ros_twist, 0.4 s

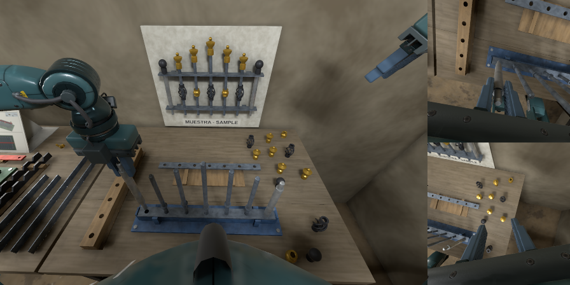R 491 -377 419, 37 18 -91, 42 -91 0, 44. L 352 208 247, 0 1 -100, -3 -100 -1, 18. Base. Head 0 43. Camera 112 0 563, 73 0 -69, 0 -100 0

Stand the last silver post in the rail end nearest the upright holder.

right_twist: {linear: {x: 0.000, y: 0.000, z: 0.000}, angular: {x: 0.00, y: 0.00, z: 0.00}}
right_gripper: {position: 0.044}
left_twist: {linear: {x: -0.002, y: 0.000, z: -0.009}, angular: {x: 0.00, y: 0.00, z: 0.00}}
left_gripper: {position: 0.000}
cmd_vel: {linear: {x: 0.000, y: 0.000}, angular: {z: 0.000}}
head: {pan: 0.00, tilt: 0.00}
